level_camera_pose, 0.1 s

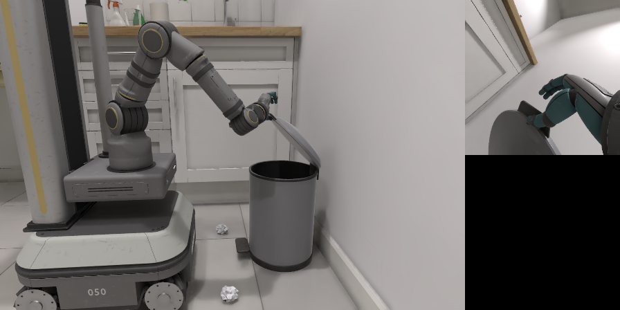R 135 75 966, 48 41 77, 22 -91 35, 47, tips 12 9 105, 18 69 105, 3 69 105. Camera 638, 0 24 97, 100 1 0
R534519492548541577522409535047t500500500i500500500m500500500

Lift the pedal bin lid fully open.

R549508492556534576520406528045t499502500m500499500
